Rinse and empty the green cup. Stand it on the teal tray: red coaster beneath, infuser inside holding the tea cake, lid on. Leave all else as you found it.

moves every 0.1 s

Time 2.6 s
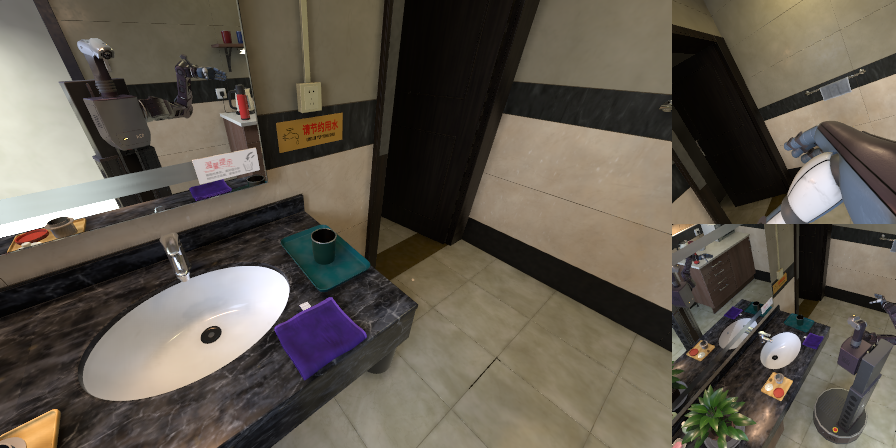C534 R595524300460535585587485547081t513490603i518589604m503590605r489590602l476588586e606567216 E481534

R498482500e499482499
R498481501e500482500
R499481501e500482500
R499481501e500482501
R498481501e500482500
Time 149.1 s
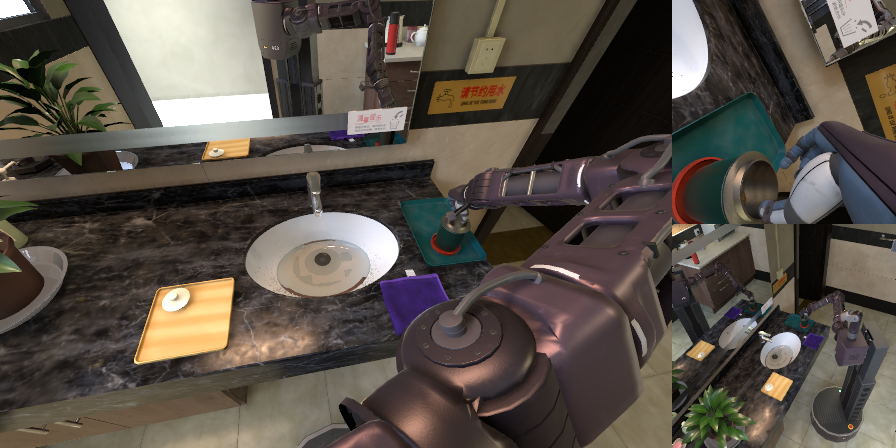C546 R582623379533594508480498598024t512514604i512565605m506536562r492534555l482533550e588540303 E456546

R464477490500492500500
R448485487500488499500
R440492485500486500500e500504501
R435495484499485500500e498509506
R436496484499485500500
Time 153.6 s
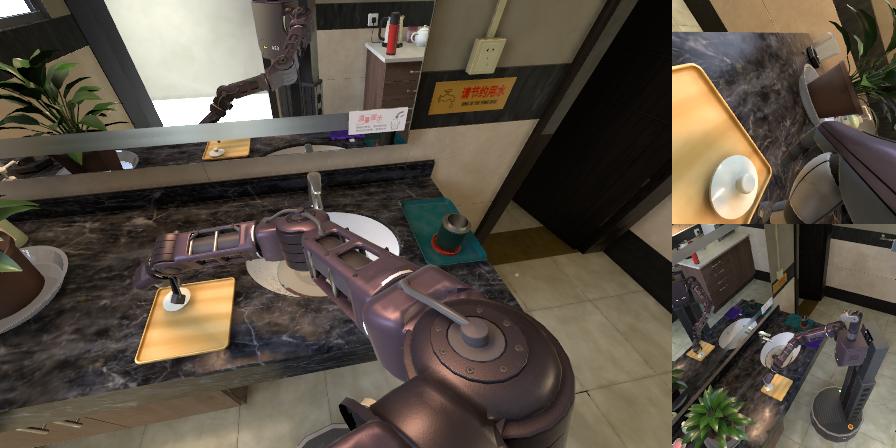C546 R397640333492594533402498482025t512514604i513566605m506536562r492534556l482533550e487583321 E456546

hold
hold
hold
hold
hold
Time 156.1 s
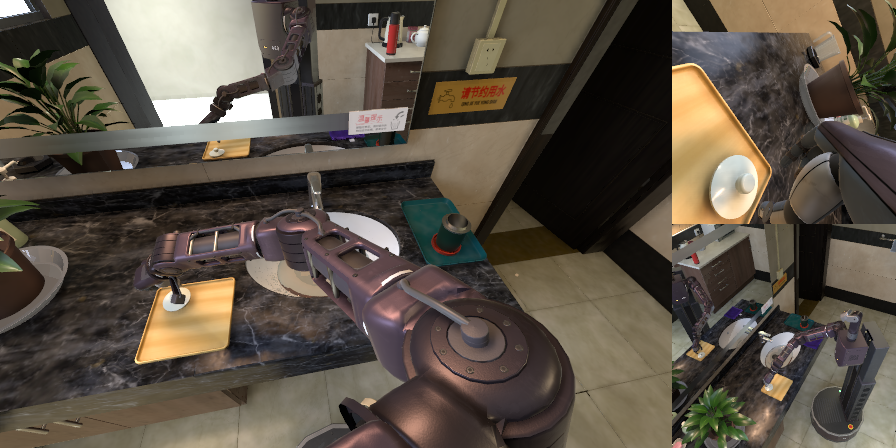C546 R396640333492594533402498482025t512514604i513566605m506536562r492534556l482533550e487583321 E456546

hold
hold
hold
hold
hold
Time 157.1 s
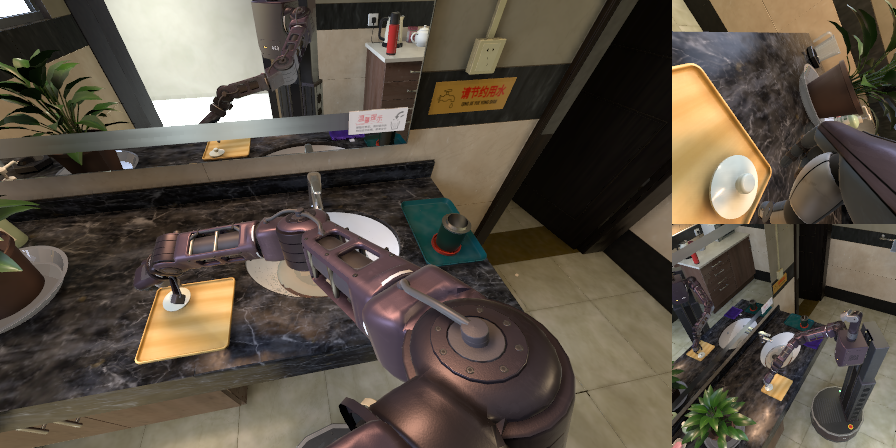C546 R396640333492594533402498482025t512514604i513566605m506536562r492534556l482533550e487583321 E456546

hold
hold
R500507499
R499515498
R499520498
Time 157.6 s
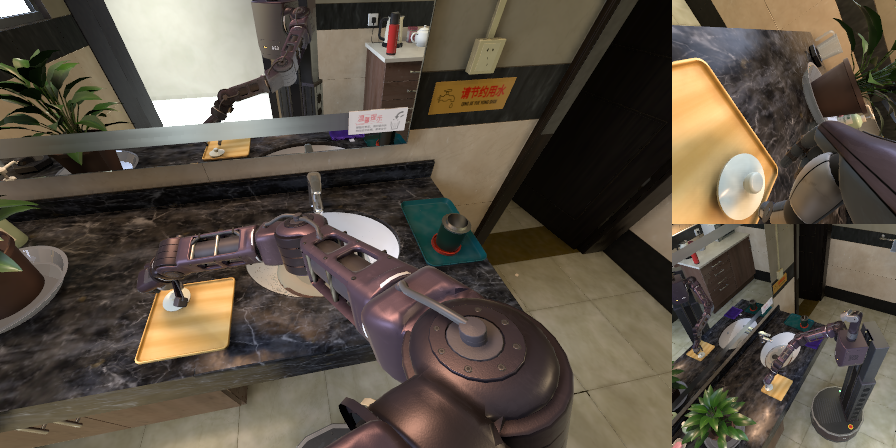C546 R396644333492594533402498482025t512514604i513566605m506536562r492534556l482533550e486585320 E456546

R499519498
R501517498
R500512498
R500506499
hold
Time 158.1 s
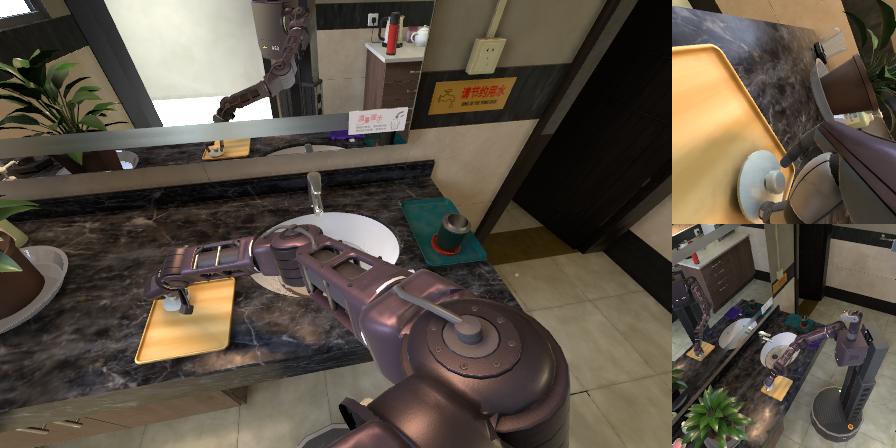C546 R396651333492594533402498482025t512514604i513566605m506536562r492534556l482533550e485588317 E456546

hold
hold
hold
Rt501506500i500495500
hold
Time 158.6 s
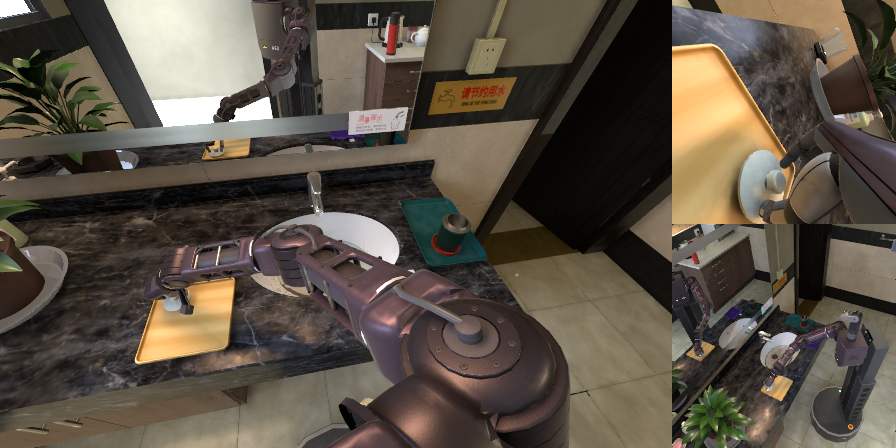C546 R396651333492594533402498482021t512516604i513563605m506536562r492534556l482533550e485588317 E456546

Ri500495500
Rt500504500i500496500
Ri500496500
Rt500503500i500496500
Rt500504500i500496500
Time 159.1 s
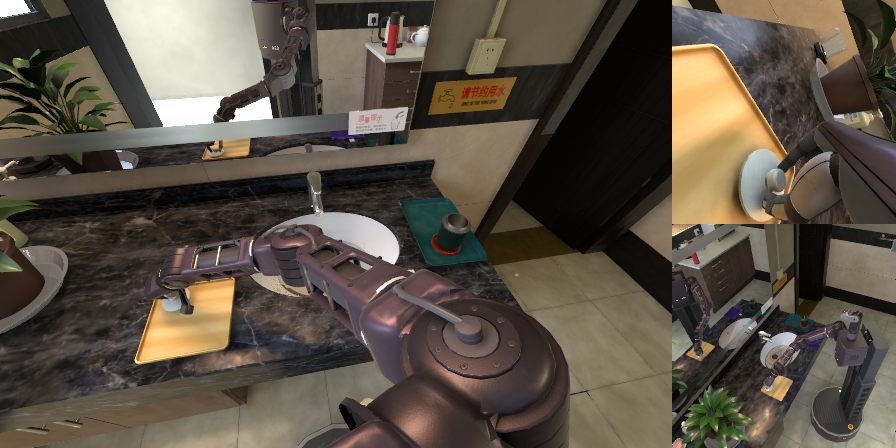C546 R396651333492594533402498482013t513521604i513557605m506536562r492534556l482533550e485588317 E456546

Ri500496500
Rt500504500i500495500
Rt500504500i500495500
Rt500504500i500499500
Rt501506498i501494498r500500499
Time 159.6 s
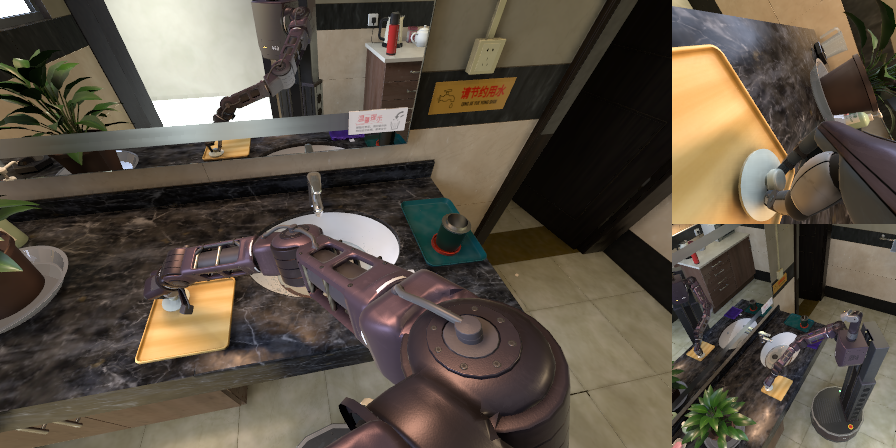C546 R396650333492594533402498482008t512525605i513554606m506536562r492534556l482533550e485588317 E456546

Rt501512496i502487495m500500498r500500498l500500498
Rt502517494i503481493m500500497r500500497
R500494498i503483494l501500498
R500484498t502514496i503486496m500500497r500500498l501500498
R500470499t500503499i500498499m500500497r500500498e505484513
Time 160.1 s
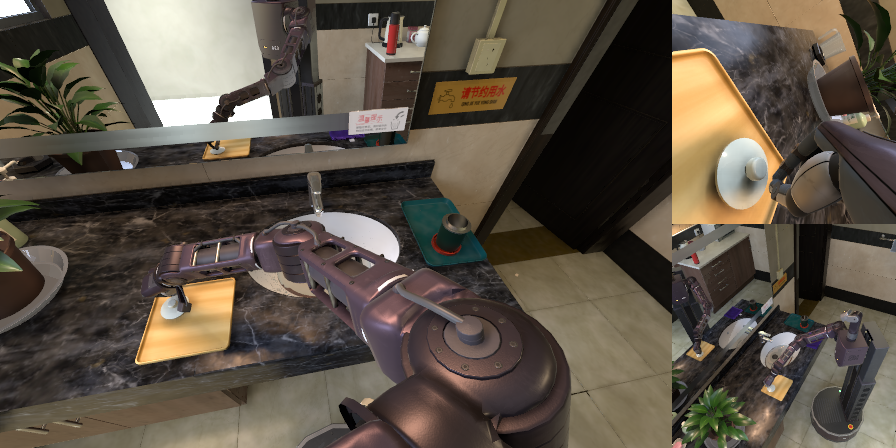C546 R396646333492594533402498483000t513534602i515543603m506536558r492534552l483533547e486587318 E456546

R500457499t500503499i500497499r500500498l500500498
R507449501500502500500t500497503i499504503m499500505r500500504l500500503
R520447503500505500500t500497502i499504502m499500505r500500504
R522462504500505500500t500498502i499503502l500500503
R513482502
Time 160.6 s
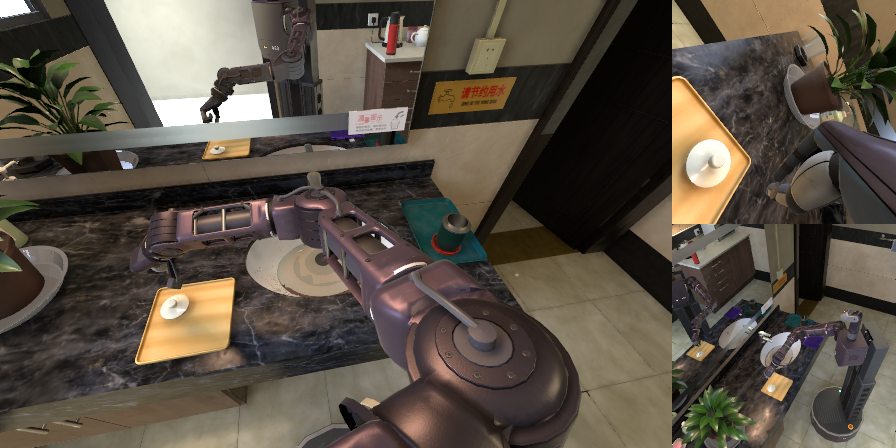C546 R403624334494594534401498488000t513531604i513547605m505536562r492534555l482533550e494577328 E456546

hold
hold
hold
R501499499
hold
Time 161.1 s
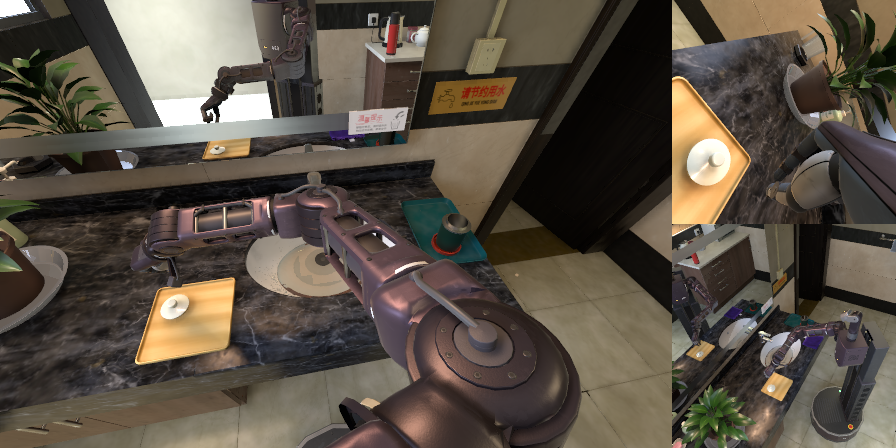C546 R403624334494594533401498488000t513531605i513547606m505536562r492534555l482533550e495576328 E456546

hold
hold
hold
hold
hold
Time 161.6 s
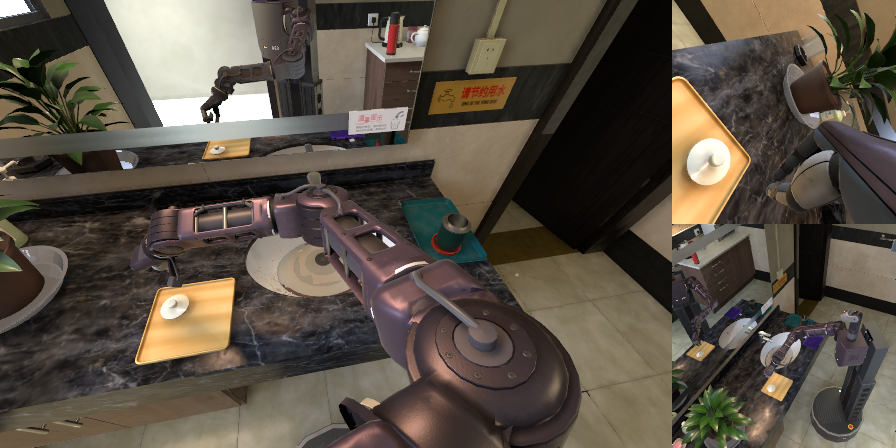C546 R403624334494594533401498488000t513531605i513547606m505536562r492534555l482533550e495576328 E456546

hold
hold
hold
hold
hold
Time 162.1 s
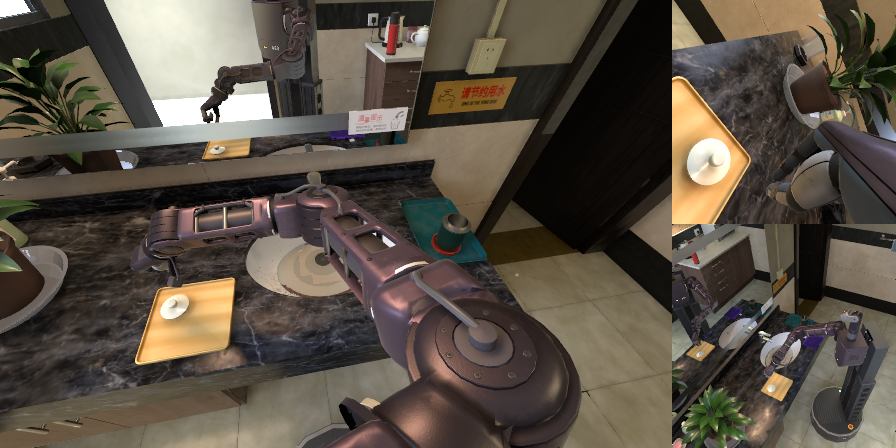C546 R403624334494594533401498488000t513531605i513547606m505536562r492534555l482533550e495576328 E456546

hold
hold
hold
hold
hold
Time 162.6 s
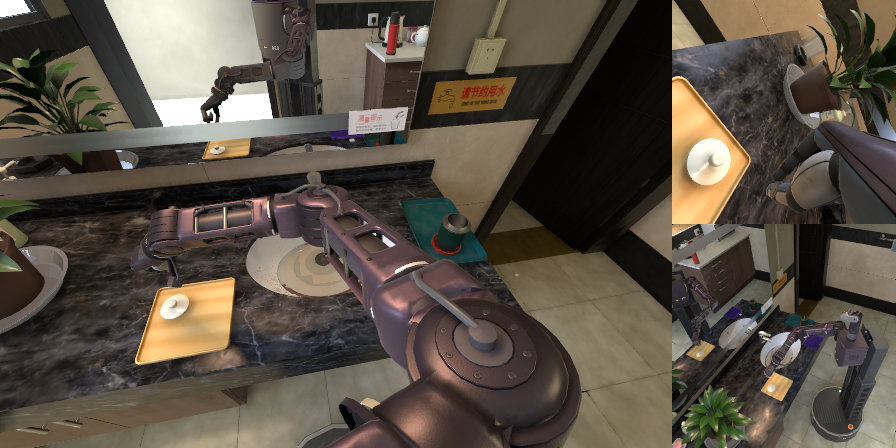C546 R403624334494594533401498488000t513531605i513547606m505536562r492534555l482533550e495576328 E456546

hold
hold
hold
hold
hold
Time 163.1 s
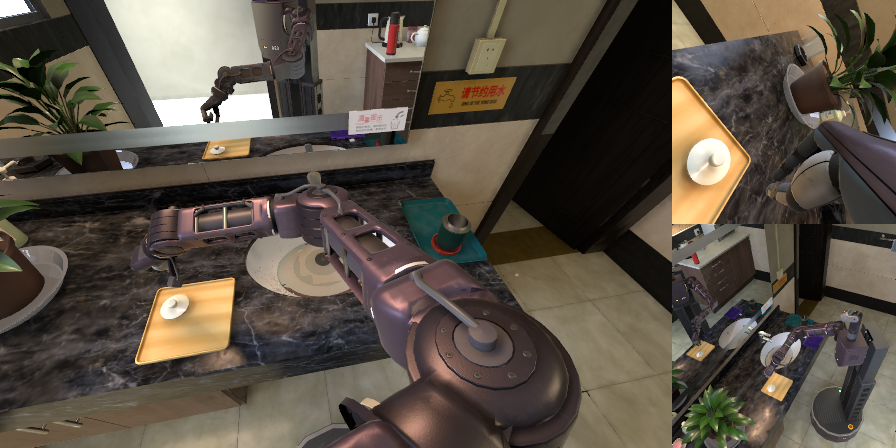C546 R403624334494594533401498488000t513531605i513547606m505536562r492534555l482533550e495576328 E456546

hold
hold
hold
hold
hold
